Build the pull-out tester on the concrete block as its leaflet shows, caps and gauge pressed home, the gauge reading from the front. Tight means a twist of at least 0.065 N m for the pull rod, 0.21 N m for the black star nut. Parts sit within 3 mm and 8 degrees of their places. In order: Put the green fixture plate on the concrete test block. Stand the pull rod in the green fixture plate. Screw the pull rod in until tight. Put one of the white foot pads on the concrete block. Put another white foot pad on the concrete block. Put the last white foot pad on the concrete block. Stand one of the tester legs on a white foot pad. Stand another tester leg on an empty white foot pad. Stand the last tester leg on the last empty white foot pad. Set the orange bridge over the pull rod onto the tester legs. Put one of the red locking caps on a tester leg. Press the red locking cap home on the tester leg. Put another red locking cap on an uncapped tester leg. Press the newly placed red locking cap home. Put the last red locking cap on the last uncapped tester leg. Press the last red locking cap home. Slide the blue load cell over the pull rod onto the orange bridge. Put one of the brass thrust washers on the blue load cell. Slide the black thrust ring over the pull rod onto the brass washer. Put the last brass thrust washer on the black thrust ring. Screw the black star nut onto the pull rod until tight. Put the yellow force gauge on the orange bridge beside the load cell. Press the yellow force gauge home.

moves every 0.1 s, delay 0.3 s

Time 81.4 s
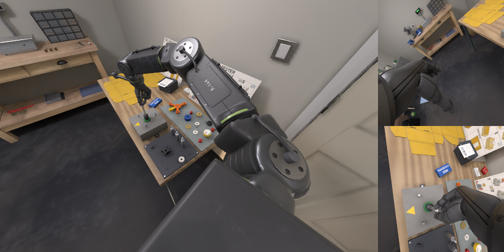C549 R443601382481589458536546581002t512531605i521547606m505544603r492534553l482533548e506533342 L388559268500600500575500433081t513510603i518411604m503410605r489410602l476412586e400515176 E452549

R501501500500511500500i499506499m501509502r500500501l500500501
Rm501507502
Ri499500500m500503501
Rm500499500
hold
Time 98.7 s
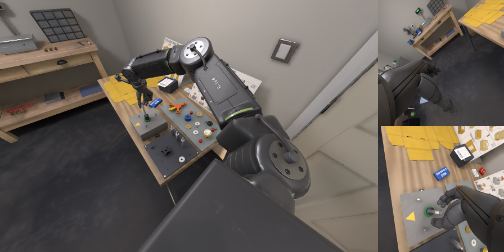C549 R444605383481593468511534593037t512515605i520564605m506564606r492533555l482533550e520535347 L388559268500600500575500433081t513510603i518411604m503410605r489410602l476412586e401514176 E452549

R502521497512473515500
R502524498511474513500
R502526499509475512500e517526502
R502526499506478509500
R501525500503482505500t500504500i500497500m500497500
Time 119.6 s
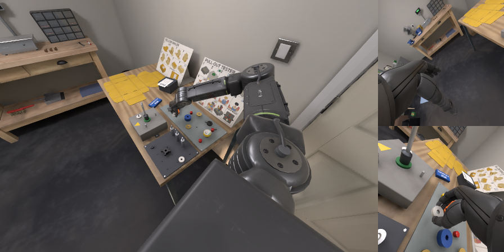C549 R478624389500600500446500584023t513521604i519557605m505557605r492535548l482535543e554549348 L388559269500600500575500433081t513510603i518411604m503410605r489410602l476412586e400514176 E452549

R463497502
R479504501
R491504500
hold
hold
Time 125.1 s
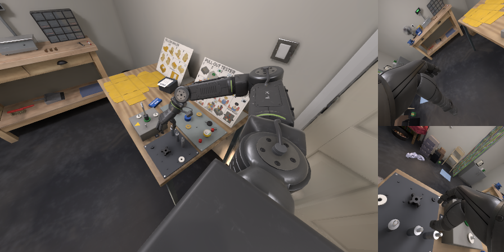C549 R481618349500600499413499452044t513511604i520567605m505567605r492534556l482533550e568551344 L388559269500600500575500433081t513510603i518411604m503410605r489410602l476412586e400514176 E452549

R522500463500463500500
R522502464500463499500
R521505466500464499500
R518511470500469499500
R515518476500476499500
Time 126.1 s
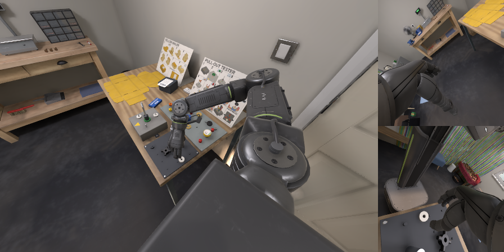C549 R495627325500600500479500402044t513511604i520567605m505567605r492534556l482533550e565554345 L388559269500600500575500433081t513510603i518411604m503410605r489410602l476412586e400514177 E452549

R501509499
hold
hold
hold
R500508500
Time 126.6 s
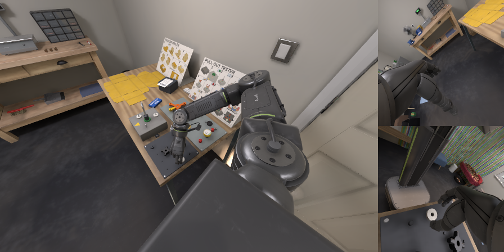C549 R496635324500600500479500402044t513511604i520567605m505567605r492534556l482533550e562556346 L388559269500600500575500433081t513510603i518411604m503410605r489410602l476412586e400514176 E452549

R500515500t500503500i500497500m500497500
R501518499t500505500i500495500m500495500
R501515499t500505500i500495500m500495500
R501510499t500504500i500495500m500495500
Rt500504500i500495500m500495500
Rt500504500i500495500m500495500
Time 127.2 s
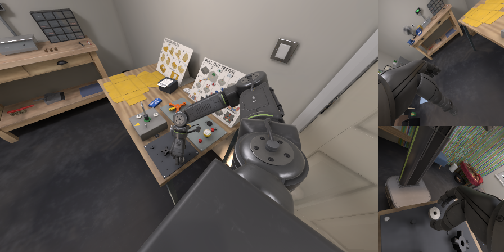C549 R496640324500600500479500402037t513514604i520564605m505564605r492534556l482533550e560557346 L388559269500600500575500433081t513510603i518411604m503410605r489410602l476412586e400514176 E452549

Rt500504500i500494500m500495500
Rt500504500i500494500m500495500
Rt500499500i500493500m500499500
Ri500492500
Ri500491499m500500499
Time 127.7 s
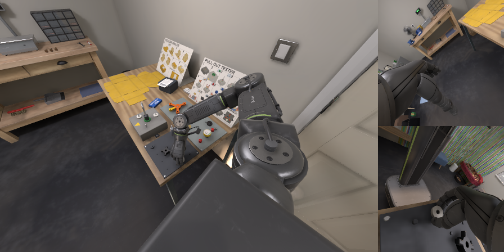C549 R496642324500600500479500402027t513519605i520559606m505557606r492534556l482533550e560558347 L388559269500600500575500433081t513510603i518411604m503410605r489410602l476412586e400514177 E452549

Rt500501500i500490499
Rt500505499i499494498m500498499
R501497501t501513497i498492497m500495498r500500498l500500498
R501490501t502520495i498489496m500492497
R495481505500503500500t502520495m499492498r500500497
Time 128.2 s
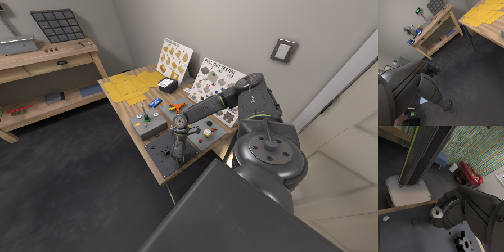C548 R496641324500600500479500402026t513517605i521554607m505557605r492534556l482533550e560558347 L388559269500600500575500433081t513510603i518411604m503410605r489410602l476412586e400514177 E452549

R486474512500509500500i498488496l501500498
R473473523500516500500r500500498
R461476533500524500500t503519495m500493497r500500498l501500498e486493505
R453479540500528500500e478492507
R449481544500530500500r500500498l500500498
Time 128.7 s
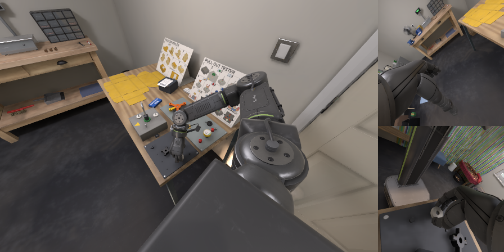C549 R493635327500600500474500404023t512519604i521553606m505555605r492533553l482533548e560556346 L388559269500600500575500433081t513510603i518411604m503410605r489410602l476412586e400514176 E452549

R448481545501531500500
R448482544501531501500r500500498l500500498
R448481544501532501500
R448481544501531501500e463494505
R448482544501531501500e462491503
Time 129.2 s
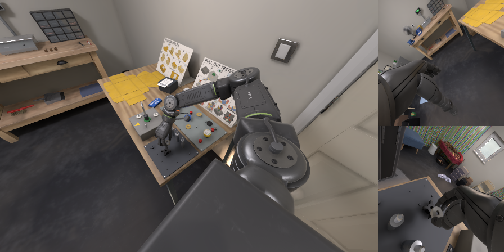C549 R473627344501600500437500422023t513519604i521553606m505554605r492533550l482533545e550554349 L388559269500600500575500433081t513510603i518411604m503410605r489410602l476412586e401514176 E452549

R450482543501530501500r500501499l500501499 Le498503501
R458488536501526501500
R470498525501518501500
R483504514501511501500
R493505506r500501499l500501500
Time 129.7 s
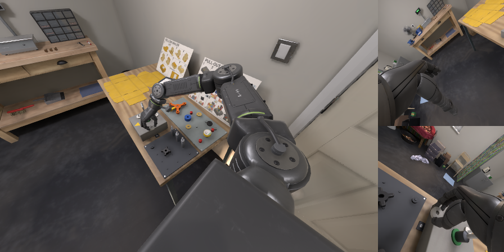C549 R451620363500600499410500457023t513519604i521553606m505554605r492534548l482534544e535551350 L388559268500600500575500433081t513510603i518411604m503410605r489410602l476412586e400515176 E452548

R498502502501502500500
hold
hold
R501500499r499501499
hold
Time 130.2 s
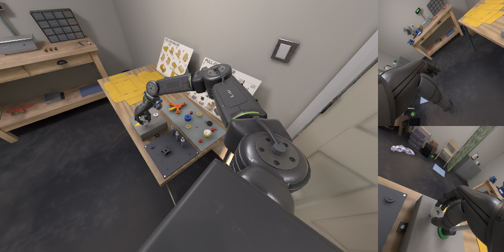C549 R445620368500600500405500469023t513519604i521553606m505554605r492535547l482535543e531552350 L388559268500600500575500433081t513510603i518411604m503410605r489410602l476412586e400515176 E452549

hold
hold
R502500499
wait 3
R499502498501500502500
R497505498502500503500
R497507498502500503500
R498508499501500502500
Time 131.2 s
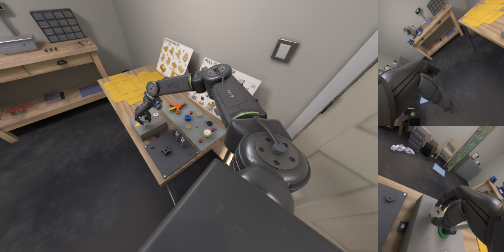C549 R445621368500600500405500469023t513519604i521553606m505554605r491536547l482535543e531553350 L388559268500600500575500433081t513510603i518411604m503410605r489410602l476412586e400515176 E452549

R500511499
R501514499
R501516499
R500513500t501515496i498492497m500495498
Rt500505499i499497499m500498499
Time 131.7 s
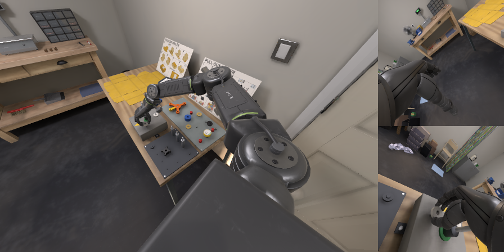C549 R444624368497600502405498469023t513519605i521553606m505554604r491536547l482535543e531555350 L388559268500600500575500433081t513510603i518411604m503410605r489410602l476412586e400515176 E452549

Rt500499500i500501500m500501500
Ri500501500m500502500
Rt500498500i500502500m500502500
Rt500498500i500502500m500502500
R501501499t499494500i500507500m500506501r500499501l500500501
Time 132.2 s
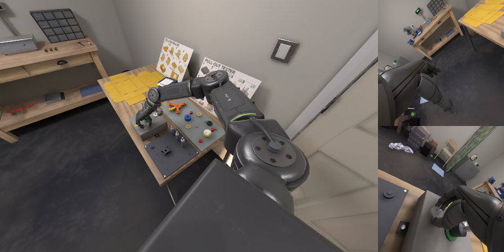C549 R444628368497600502405497469026t513517605i521555606m505555604r491536547l482535543e530557349 L388559269500600500575500433081t513510603i518411604m503410605r489410602l476412586e400515176 E452549

Rt499492500i500510500m500508501r500498503l500499503
Rt499492500i499508499r500499505
Rt499493500i499503499l501498504
Rt499494500r500500502l501499503
Rt499495500m500501500r500500502l500500502
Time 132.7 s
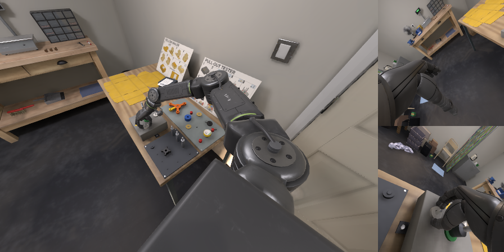C549 R444628368497600502405498469037t513513604i521564606m505563605r491534549l481534545e530557349 L388559269500600500575500433081t513510603i518411604m503410605r489410602l476412586e400515176 E452549

Rl500500501
Rr500500502l500500501
Rt499497500
Rr500500502l501500501
Rt499498500
hold
Rt499499501
R502494500
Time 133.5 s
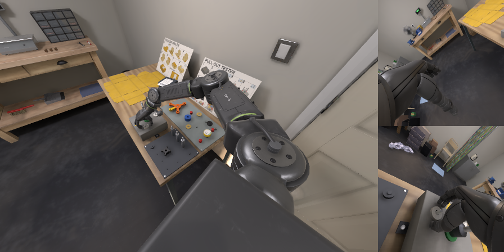C549 R444628368497600502405498469043t512509604i520565605m505565605r491534555l482533550e530557349 L388559269500600500575500433081t513510603i518411604m503410605r489410602l476412586e400515176 E452549

R502484500
R503468499t500504500i500496501m500496500e507480502
R506452498t501509500
R519452496500505500500t501503499i500498500m500497499
R539466495499513499500t500502500i500498500m500498500
R556484493499520499500t500502500m500499500
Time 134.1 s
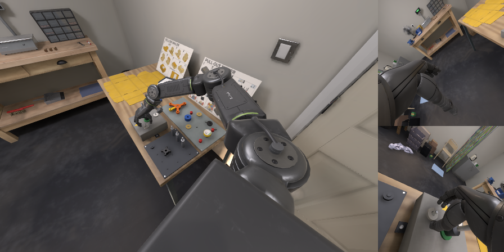C549 R445620368497600502405497469037t512512605i520562606m505562605r491534555l482533550e533552350 L388559268500600500575500433081t513510603i518411604m503410605r489410602l476412586e400515176 E452549

R565496492498523499500t501510498i500495499m500497499r500500499
R567502490498523499500t500502500i500500499m501500500r500500501
R564504490498521499500t500501500i500501500m500501500r500500501
R554507491498518498500
R538512493498513499500
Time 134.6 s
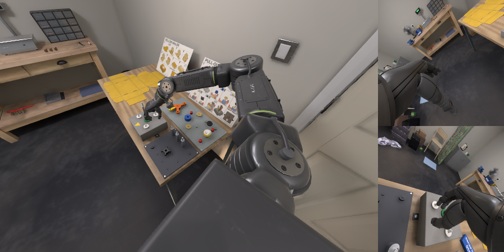C549 R466612366498600502400498494027t513520604i520558605m505559605r491534555l482533550e557545347 L388559268500600500575500433081t513510603i518411604m503410605r489410602l476412586e400515176 E452549

R522512496499507499500
R510509498
hold
hold
hold
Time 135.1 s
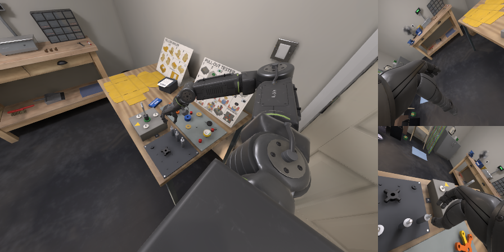C549 R481616364499600500401499512030t513518605i520561606m505561605r491534556l482533550e572548342 L388559269500600500575500433081t513510603i518411604m503410605r489410602l476412586e400515177 E452549

hold
R500508498
R500517498500501500500
R500524498
R500526499
R500527499
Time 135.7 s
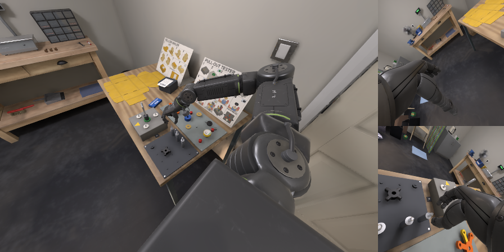C549 R482618364500600500401500512030t513518605i520561606m505561605r491534556l482533550e571548342 L388559269500600500575500433081t513510603i518411604m503410605r489410602l476412586e400515176 E452549

R500527499t500503500i500497500m500498500
R500523499t500505500i500494500m500496500
R501517499t500505500i500494500m500496500
R501509499t500505500i500494500m500496500
Rt500504500i500494500m500496500
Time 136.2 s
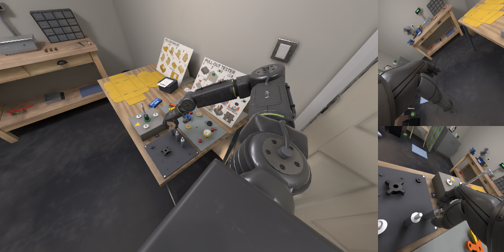C549 R481629364500600500401500513027t513520605i520559606m505560605r491534556l482533550e567550344 L388559269500600500575500433081t513510603i518411604m503410605r489410602l476412586e400515176 E452549

Rt500504500i500494500m500496500
Rt500504500i500494500m500496500
Rt500499500i500499499m500496500
Rt500499500m500496500
Rm500495500
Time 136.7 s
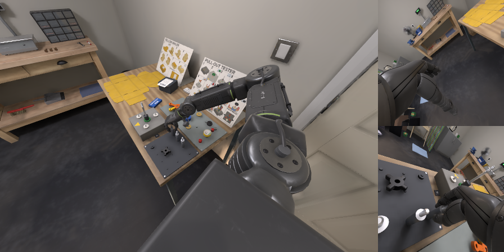C549 R482633364500600500401500513014t513525605i520551606m505553605r491534556l482533550e566551344 L388559269500600500575500433081t513510603i518411604m503410605r489410602l476412586e400515176 E452549

Rt500507498i499495499m500500499r500500499
Rt501512497i499493499m500499499r500500497l500500498
Rm500499498
Rm500497498
R500500499r500500498l501500498
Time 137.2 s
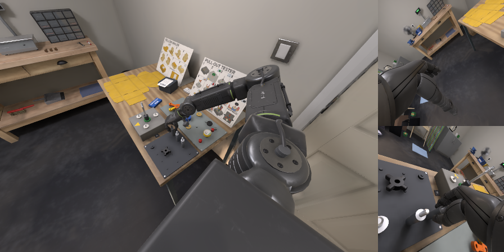C549 R482633364500600500401500513013t513525605i520550605m505551605r491534555l482533550e566551344 L388559269500600500575500433081t513510603i518411604m503410605r489410602l476412586e400515176 E452549

R499499499i498493498r500500498
Rr500500498l501500498
Rt501510497r500500498l500500498
Rr500500498
Rr500500498l500500498
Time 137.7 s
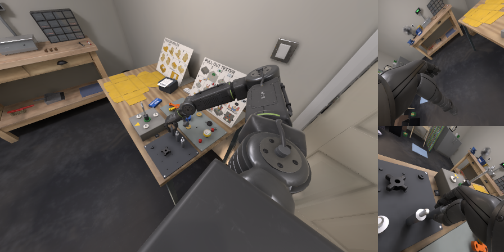C549 R481633364500600500401500513011t512526605i520549606m505551604r492534552l483533546e566551344 L388559269500600500575500433081t513510603i518411604m503410605r489410602l476412586e400515176 E452549

Rt502511497m500496499r500501498l500501498
hold
R501496499i499492497r500501499
R501490499r500501499l500501499
R500482499i498492497
R500476498t502512496
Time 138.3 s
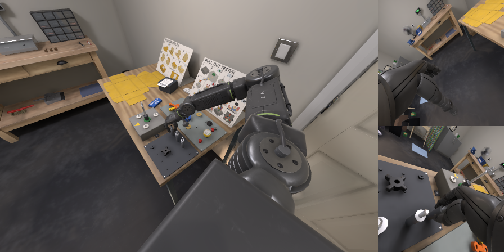C549 R481632364500600500401500513011t512527604i521549606m505551605r492535548l482534543e566551344 L388559269500600500575500433081t513510603i518411604m503410605r489410602l476412586e400515176 E452549

R500466499r500501499
R500454499t502513496m500495498
R500443499
R500436499
R497434500
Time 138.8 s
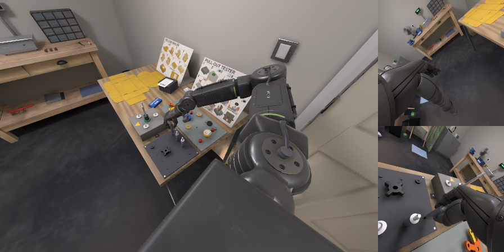C549 R481621364500600500401500513011t512527604i520549606m505551605r492536547l482535542e571549342 L388559269500600500575500433081t513510603i518411604m503410605r489410602l476412586e400515176 E452549

R491434503
R479443509
R463458516
R450472522
R442481525e439481519
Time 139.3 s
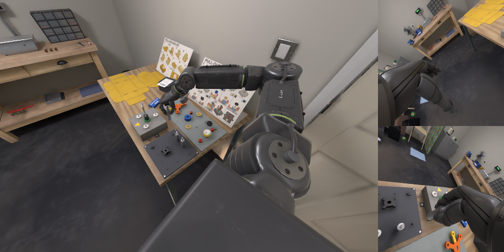C549 R478595365500600500401500513011t512527604i520549606m505551605r492536547l482535542e572545342 L388559269500600500575500433081t513510603i518411604m503410605r489410602l476412586e400515177 E452549

R440484527
R439485527501500500500
R440485527
R439486527
R442492526
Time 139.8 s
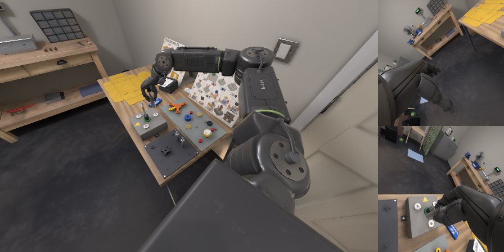C549 R456586376501600499401501512011t512527604i520549606m505551605r492536547l482535542e548538348 L388559268500600500575500433081t513510603i518411604m503410605r489410602l476412586e400514176 E452549

R448501524
R460514518e442512490
R476528510e462516493
R489538505e479520496
R497543502t503512496e489521498
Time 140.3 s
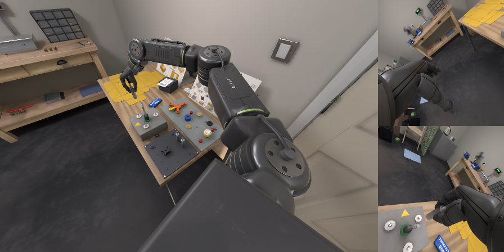C549 R433584387501600499401501512011t512527604i520549606m505551605r492536547l482535542e519539347 L388559268500600500575500433081t513510603i518411604m503410605r489410602l476412586e401514176 E452549

R501544500
R501544499
R502541499
R501534499
R501524499
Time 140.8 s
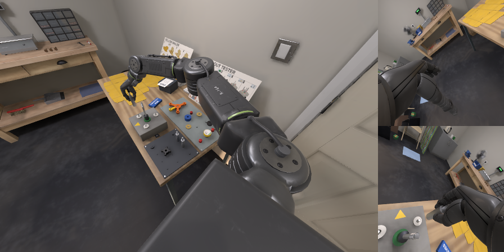C549 R429601388500600500401500512011t513527604i520549606m505550605r492536547l482535542e514548346 L388559268500600500575500433081t513510603i518411604m503410605r489410602l476412586e400515176 E452549

hold
hold
hold
hold
hold
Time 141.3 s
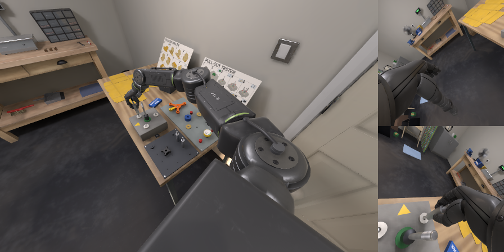C549 R429611388500600500401500513011t513526604i520549606m505550605r492536547l482535542e513553346 L388559268500600500575500433081t513510603i518411604m503410605r489410602l476412586e400515176 E452549

hold
R502503498499500503500
R503507498498500505500
R504510499
R503510499
R502511499
R501512498t501509498i499494498m500497499
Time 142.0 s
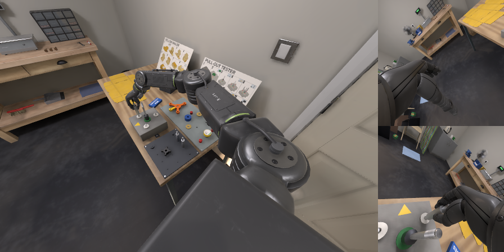C549 R430613388497600498401497513011t513526604i520549606m505550605r492536547l482535542e514555346 L388559268500600500575500433081t513510603i518411604m503410605r489410602l476412586e400515176 E452549

Rt500503499i500498499m500499499
R501504498t500499500i500501500m500501500
R501500499t500499500
Rt500498500i499502500m500502500
Rt500498500i499502500m500503500
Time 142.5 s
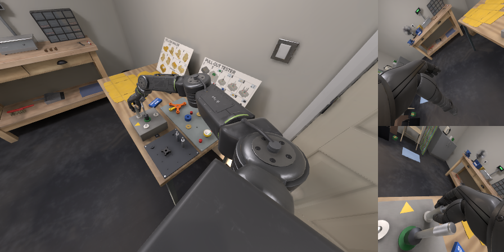C549 R430618388496600498401496513013t513525604i521550606m505551605r492536547l482535542e514558346 L388559268500600500575500433081t513510603i518411604m503410605r489410602l476412586e400515176 E452549

Rt500495500i500507500m500506500r500499501l500500501
Rt500495500i500508499m500506500l500499503
Rt500497500r500498505l500498505
Ri500503500r500499504l500499503
hold
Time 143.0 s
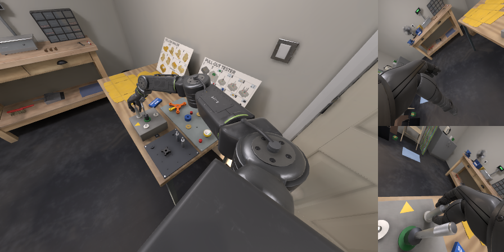C549 R430618388496600498401496513024t513521605i520557606m505557605r492535548l482535543e514558346 L388559268500600500575500433081t513510603i518411604m503410605r489410602l476412586e400515176 E452549

Ri500499500r500500502l501500501
Ri500499500
Rr500500502l500500501
Rl500500501
Rr500500502l500500501
Rl500500501
R501493499r500500502l500500501
R501483499l500500501
R501472499l501500501
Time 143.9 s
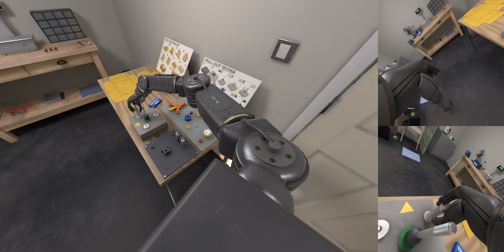C549 R430618388496600498401496513027t513519605i520559606m505559605r492534554l482533548e514558346 L388559268500600500575500433081t513510603i518411604m503410605r489410602l476412586e400515176 E452549

R501466498e504480502
R501459499
R502453499
R509452494t500499500i500502500m500502501
R522456486
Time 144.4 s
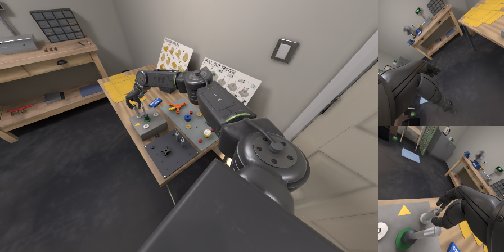C549 R430609388496600498401496513027t513519605i520559606m505559605r492534556l482533550e516552347 L388559268500600500575500433081t513510603i518411604m503410605r489410602l476412586e400515176 E452549

R538470478i500501500m500501500e551477508
R552488471500500499500t500499500e563484506
R559503466e567491502
R562511463500500498500
R562514463
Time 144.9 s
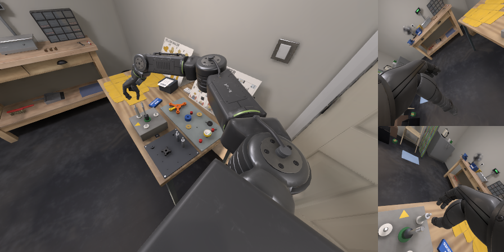C549 R438592384496600499401496513029t512519604i520561606m505560605r492534556l483533550e532542350 L388559268500600500575500433081t513510603i518411604m503410605r489410602l476412586e401515176 E452549

R562515462
R562514462499499498500
R562514463
R560515464500499498500
R557518466
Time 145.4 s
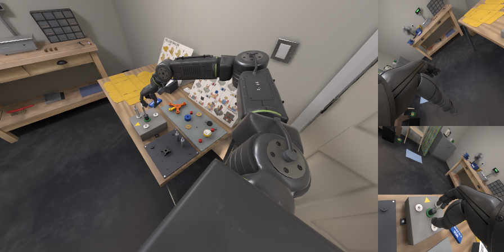C549 R463597369497600500401497513030t512518604i520561606m505560605r492534556l483533550e561543346 L388559268500600500575500433081t513510603i518411604m503410605r489410602l476412586e400515176 E452549

R548525471
R534533479
R520536487
R509535494
R503526497500500499500
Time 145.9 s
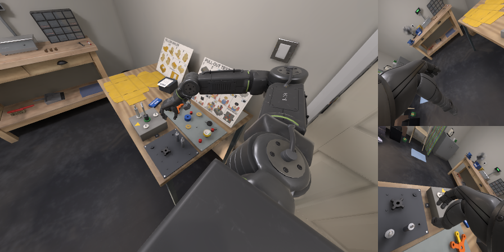C549 R486605356499600500401499512030t512518604i520561606m505560605r492534556l483533550e582549336 L388559269500600500575500433081t513510603i518411604m503410605r489410602l476412586e400515177 E452549

R501515498500500499500
R501505498
hold
hold
hold
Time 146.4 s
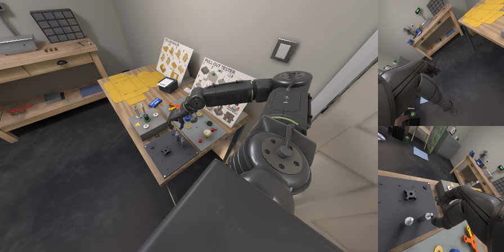C549 R489616354500600500401500512030t512518604i520561606m505560605r492534556l483533550e582551336 L388559269500600500575500433081t513510603i518411604m503410605r489410602l476412586e400515176 E452549

R500508500
R499517500
R499524500
R499526499
R500527499
